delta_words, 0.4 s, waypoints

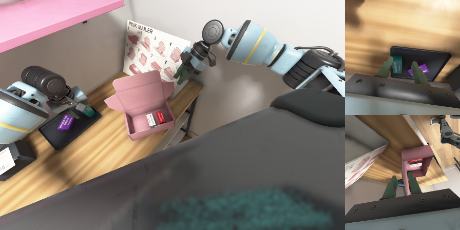R 26 371 429, -56 81 -17, 36 5 -93, 30. L -405 453 306, -14 98 14, -68 1 -73, 50. Base. Camera 1355, 0 84 54, 100 0 0

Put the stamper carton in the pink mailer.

R right 0 tipaway 0 L left 36 down 5 away 48 tipaway 2 ccw 13 tipleft 1 B500500500
